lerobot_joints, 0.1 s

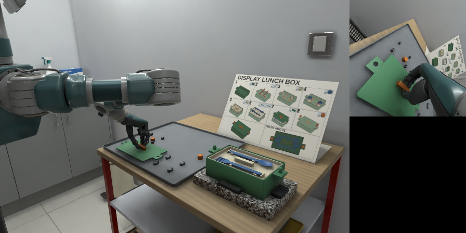R joints 90 45 -110 133 41 -98 92, 434 -152 31, -5 -34 -94, 99 -12 -1, 9, tips 15 29 124, 24 53 125, 6 53 125, -10 41 58, -21 40 52. Torso joints 663. Base. Camera -191 -855 434, 73 61 -30, 63 -78 -4
{"j1.pos": 90.1, "j2.pos": 45.1, "j3.pos": -110.3, "j4.pos": 133.0, "j5.pos": 41.2, "j6.pos": -98.2, "j7.pos": 91.5, "grip.pos": 9, "thumb_x.pos": 15.1, "thumb_y.pos": 29.1, "thumb_z.pos": 124.4, "index_x.pos": 24.0, "index_y.pos": 53.0, "index_z.pos": 125.0, "middle_x.pos": 5.6, "middle_y.pos": 53.3, "middle_z.pos": 124.9, "ring_x.pos": -9.7, "ring_y.pos": 40.5, "ring_z.pos": 58.0, "little_x.pos": -21.3, "little_y.pos": 39.7, "little_z.pos": 52.3, "t1.pos": 662.9, "forward.pos": 0.0, "left.pos": 0.0, "turn_left.pos": 0.0}

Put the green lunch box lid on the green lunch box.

{"j1.pos": 94.0, "j2.pos": 47.3, "j3.pos": -106.6, "j4.pos": 134.6, "j5.pos": 46.4, "j6.pos": -99.6, "j7.pos": 88.1, "grip.pos": 0, "thumb_x.pos": 16.1, "thumb_y.pos": 41.1, "thumb_z.pos": 121.4, "index_x.pos": 21.9, "index_y.pos": 47.4, "index_z.pos": 123.0, "middle_x.pos": 5.6, "middle_y.pos": 48.1, "middle_z.pos": 121.7, "ring_x.pos": -9.8, "ring_y.pos": 41.1, "ring_z.pos": 56.8, "little_x.pos": -21.1, "little_y.pos": 40.2, "little_z.pos": 51.5, "t1.pos": 663.1, "forward.pos": 0.0, "left.pos": 0.0, "turn_left.pos": 0.0}
